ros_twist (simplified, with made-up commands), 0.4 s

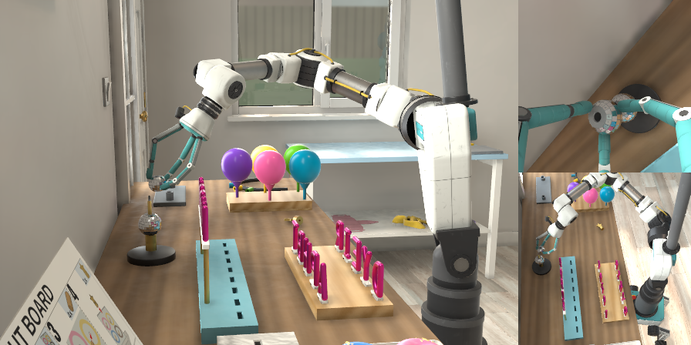R 715 -25 196, 54 27 -80, -72 -35 -61, 38, tips 0 -24 199, 22 12 199, -23 13 199. Base. Camera 283 1389 493, 13 -97 -19, -99 -13 0

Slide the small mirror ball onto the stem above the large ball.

twist: {linear: {x: 0.016, y: 0.009, z: -0.004}, angular: {x: 0.01, y: 0.00, z: 0.05}}
gripper: {position: 0.023}
thumb: {thumb_x: 0.000, thumb_y: 0.000, thumb_z: 0.000}
index: {index_x: 0.000, index_y: 0.000, index_z: 0.000}
middle: {middle_x: 0.000, middle_y: 0.000, middle_z: 0.000}
cmd_vel: {linear: {x: 0.000, y: 0.000}, angular: {z: 0.000}}
